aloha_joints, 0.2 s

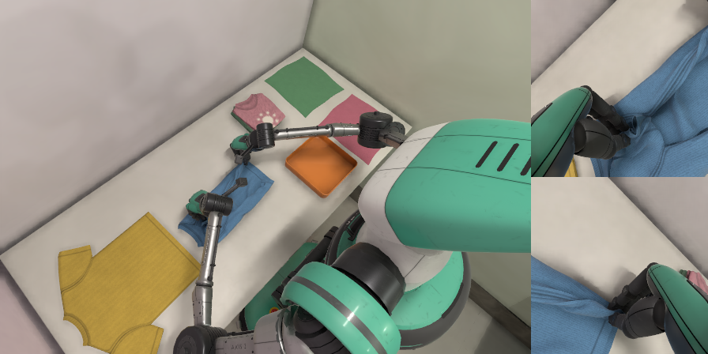R joints 52 29 -67 89 32 -72 53, 525 -72 28, -17 -2 -98, 98 7 -18, 0, tips 14 37 125, 22 48 125, 4 49 126, -13 48 121, -28 50 109. L joints 34 42 -52 109 27 -77 52, 458 142 32, -18 0 -98, -98 1 18, 0, tips 14 -38 125, 21 -53 126, 4 -51 125, -13 -47 122, -28 -50 109. Torso joints 276. Base. Camera 140 344 992, 26 -39 -88, -71 -69 10
[0.598, 0.730, -0.904, 1.908, 0.474, -1.340, 0.912, 0.00, 0.014, -0.038, 0.125, 0.021, -0.053, 0.126, 0.004, -0.051, 0.125, -0.013, -0.047, 0.122, -0.028, -0.050, 0.109, 0.916, 0.502, -1.166, 1.562, 0.558, -1.263, 0.921, 0.00, 0.014, 0.037, 0.125, 0.022, 0.048, 0.125, 0.004, 0.049, 0.126, -0.013, 0.048, 0.121, -0.028, 0.050, 0.109, 0.276, 0.000, 0.000, 0.000]

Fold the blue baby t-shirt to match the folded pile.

[0.598, 0.731, -0.904, 1.908, 0.474, -1.340, 0.912, 0.11, 0.015, -0.031, 0.124, 0.021, -0.062, 0.125, 0.004, -0.063, 0.125, -0.013, -0.064, 0.123, -0.029, -0.064, 0.110, 0.916, 0.502, -1.166, 1.562, 0.558, -1.263, 0.921, 0.10, 0.015, 0.031, 0.124, 0.022, 0.060, 0.125, 0.004, 0.062, 0.126, -0.013, 0.063, 0.122, -0.028, 0.064, 0.110, 0.276, 0.000, 0.000, 0.000]
